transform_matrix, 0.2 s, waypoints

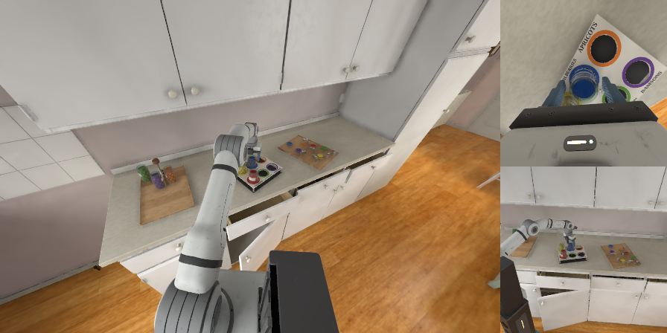R -40 -756 98, -3 -17 -99, -99 13 1, 70. Base. Head -87 41. Camera -72 65 742, 4 -75 -66, -100 -5 0
matrix: -0.127 -0.991 -0.028 -0.040 -0.977 0.130 -0.168 -0.756 0.170 0.006 -0.985 0.098; gripper: 0.070
base: 0.000 0.000 0.000
head: -1.517 0.714

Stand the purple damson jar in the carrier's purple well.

matrix: -0.127 -0.991 -0.029 -0.037 -0.977 0.130 -0.169 -0.754 0.171 0.007 -0.985 0.140
